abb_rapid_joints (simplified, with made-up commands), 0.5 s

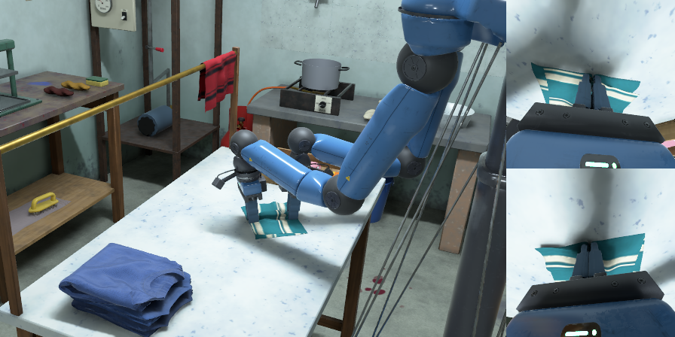R joints -30 2 106 0 -106 -8, 398 -28 14, 3 2 -100, -62 79 0, 5. L joints -19 18 85 8 -108 -123, 491 44 15, -12 -9 -99, 59 -81 0, 8. Torso joints 670. Base. Camera -20 1345 759, 34 -85 -39, -92 -39 5
T_ROB_R: MoveAbsJ [-30.3,1.8,106.3,0.2,-105.9,-7.6], v10, fine, tool0;
T_ROB_R: g_MoveTo 4.8;
T_ROB_L: MoveAbsJ [-19.1,18.0,84.8,7.5,-107.7,-122.6], v10, fine, tool0;
T_ROB_L: g_MoveTo 8.0;
Set_torso [670.5];
Set_base [0.0,0.0,0.0];

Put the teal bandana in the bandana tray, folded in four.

T_ROB_R: MoveAbsJ [-30.2,1.7,107.1,0.2,-106.7,-7.8], v10, fine, tool0;
T_ROB_R: g_MoveTo 0.0;
T_ROB_L: MoveAbsJ [-19.3,17.8,85.7,7.3,-108.3,-122.1], v10, fine, tool0;
T_ROB_L: g_MoveTo 7.0;
